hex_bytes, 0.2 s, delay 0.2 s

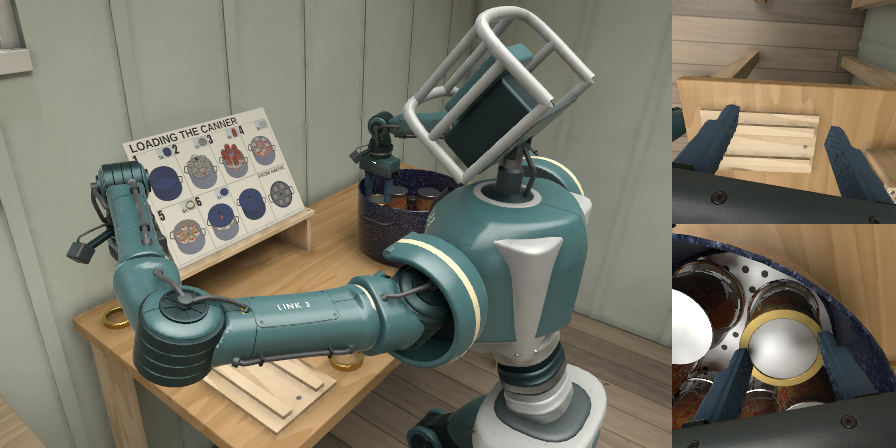R 127 614 1403, 0 100 1, -73 0 69, 57. L -302 504 709, 0 100 0, -65 -1 76, 74. Base. Camera 765, 0 45 89, 100 -1 0

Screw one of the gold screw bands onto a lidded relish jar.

7F980680380C7F4CBF7A1800800800800800800538800800800
